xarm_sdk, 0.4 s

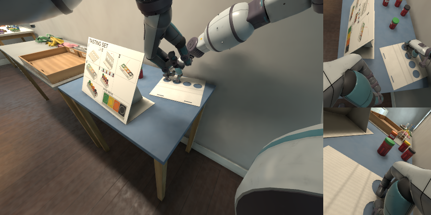R 750 -570 0, 2 -1 -100, 91 42 2, 0, tips 23 42 134, 27 71 136, 9 54 82. L 477 -334 266, -33 -69 -64, -70 -27 66, 0, tips 21 -46 153, 25 -70 155, 8 -54 93. Base. Head -40 42. Camera 244 -53 407, 57 -48 -67, -64 -77 0
right.set_servo_cartesian([750.4, -569.6, -0.2, 179.1, 1.1, 114.6])
right.set_gripper_position(0)
right.move_thumb(23.2, 42.0, 133.6)
right.move_index(27.0, 70.6, 135.6)
right.move_middle(8.7, 54.0, 81.8)
left.set_servo_cartesian([477.3, -333.6, 266.3, 134.2, -23.4, -46.7])
left.set_gripper_position(0)
left.move_thumb(21.4, -46.1, 153.4)
left.move_index(24.5, -70.4, 155.4)
left.move_middle(8.3, -54.4, 93.0)
base.move(0.0, 0.0, 0.0)
head.move(-40.1, 42.1)

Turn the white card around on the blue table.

right.set_servo_cartesian([702.6, -565.5, -2.3, 179.7, 0.6, 121.0])
right.move_thumb(27.2, 62.0, 122.6)
right.move_index(30.5, 52.5, 124.5)
right.move_middle(8.7, 56.4, 78.4)
left.set_servo_cartesian([508.9, -362.8, 195.8, 149.4, -34.5, -54.9])
left.move_thumb(21.5, -46.0, 153.5)
left.move_index(24.6, -71.0, 155.1)
left.move_middle(8.3, -54.4, 93.1)
base.move(0.0, 0.1, 0.0)
